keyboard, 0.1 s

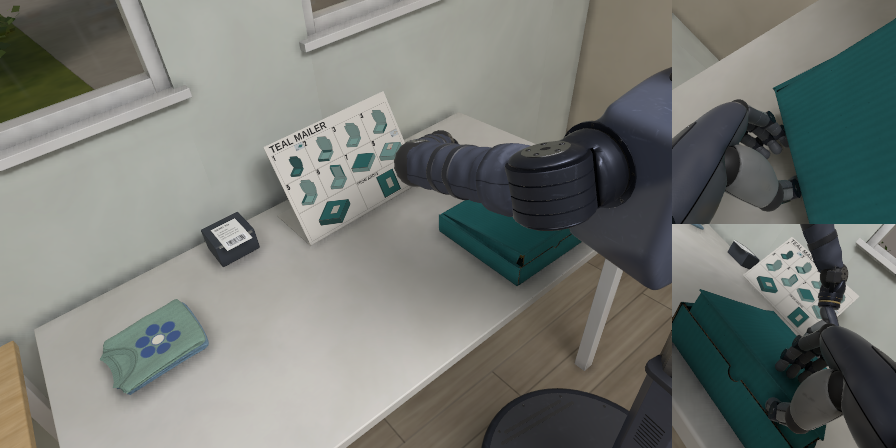R 446 809 889, -40 89 19, -81 -45 39, 31, tips 15 25 124, 22 71 125, 4 72 125, -12 72 121, -27 74 110. L 282 857 1105, 9 98 -15, -78 -2 -63, 34, tips 16 -22 124, 21 -71 125, 4 -71 125, -12 -72 122, -27 -74 109. Base. Camera 902, -9 63 77, 99 14 0

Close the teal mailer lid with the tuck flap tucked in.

R> f4 s1 k1 l2 thumb 0 -2 0
